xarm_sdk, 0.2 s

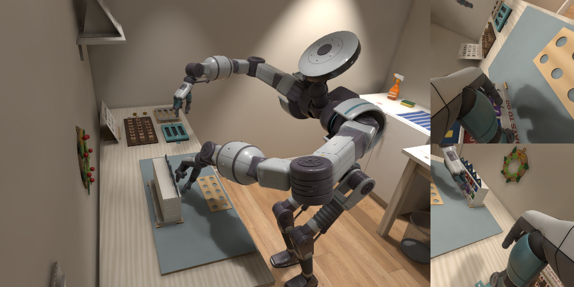R 642 -488 206, 6 4 -100, 82 57 7, 36, tips 22 19 153, 21 97 155, 9 55 93. L 750 -19 80, 49 9 -87, -18 98 0, 37, tips 21 -19 154, 22 -97 155, 9 -55 93. Base. Camera 972 1013 909, -29 -81 -51, -95 31 5
right.set_servo_cartesian([642.1, -488.4, 205.5, 175.8, -0.1, 125.2])
right.set_gripper_position(261)
right.move_thumb(21.6, 18.9, 153.3)
right.move_index(21.0, 96.9, 155.3)
right.move_middle(8.9, 54.7, 92.5)
left.set_servo_cartesian([750.4, -18.6, 80.2, 179.8, 29.8, -169.9])
left.set_gripper_position(261)
left.move_thumb(21.4, -18.6, 153.5)
left.move_index(21.7, -96.6, 154.9)
left.move_middle(9.0, -54.5, 92.6)
base.move(0.0, 0.0, 0.0)

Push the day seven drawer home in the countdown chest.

right.set_servo_cartesian([642.4, -488.2, 207.0, 175.7, 0.0, 125.2])
right.set_gripper_position(259)
right.move_thumb(21.6, 18.6, 153.3)
right.move_index(20.8, 96.8, 155.3)
right.move_middle(8.9, 54.0, 91.7)
left.set_servo_cartesian([758.5, -18.6, 82.2, 179.9, 30.0, -169.8])
left.set_gripper_position(264)
left.move_thumb(21.3, -18.7, 153.5)
left.move_index(21.7, -96.4, 154.9)
left.move_middle(9.0, -54.6, 91.9)
base.move(0.0, 0.1, 0.0)
